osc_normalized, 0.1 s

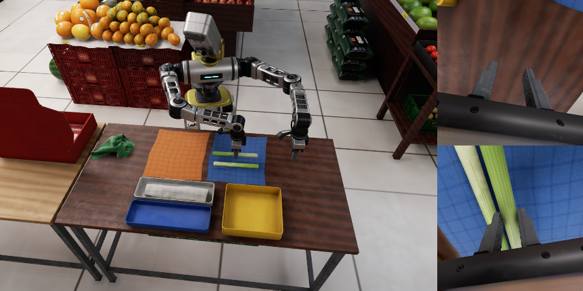R 461 74 54, -1 0 -100, -97 24 1, 23. L 589 316 151, 0 0 -100, -97 24 0, 39. Base. Camera 1439 -166 1159, -68 11 -72, 15 99 0

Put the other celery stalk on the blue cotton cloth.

[0.003, 0.011, -0.062, 0.000, 0.000, 0.000, 1.00, 0.000, 0.000, 0.000, 0.000, 0.000, 0.000, 0.29, 0.000, 0.000, 0.000]
